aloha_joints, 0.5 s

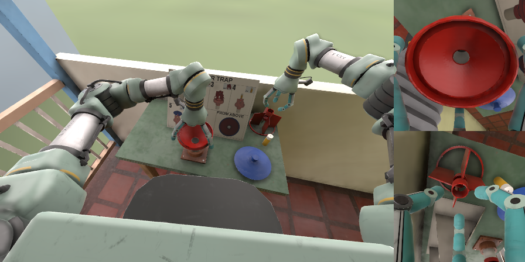R joints 95 36 -100 61 -115 104 14, 623 -324 962, 0 0 -100, -92 39 0, 51, tips 0 -34 147, 29 17 146, -29 16 146. L joints 79 19 -77 108 -141 128 31, 430 41 947, -5 1 -100, 98 -17 -5, 142, tips 0 91 142, 76 -43 143, -78 -45 142. Torso joints 370. Base. Camera 102 5 1397, 60 5 -79, 8 -100 0
[1.372, 0.340, -1.341, 1.884, -2.462, 2.242, 0.545, 1.00, 0.000, 0.091, 0.142, 0.076, -0.043, 0.143, -0.078, -0.045, 0.142, 1.665, 0.630, -1.752, 1.058, -2.011, 1.809, 0.251, 0.36, 0.000, -0.034, 0.147, 0.029, 0.017, 0.146, -0.029, 0.016, 0.146, 0.370, 0.000, 0.000, 0.000]

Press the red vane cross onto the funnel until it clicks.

[1.440, 0.336, -1.318, 1.885, -2.414, 2.285, 0.536, 1.00, 0.000, 0.090, 0.142, 0.079, -0.045, 0.142, -0.078, -0.046, 0.142, 1.665, 0.630, -1.752, 1.059, -2.011, 1.809, 0.251, 0.36, 0.000, -0.034, 0.146, 0.029, 0.017, 0.146, -0.029, 0.017, 0.146, 0.370, 0.000, 0.000, 0.000]
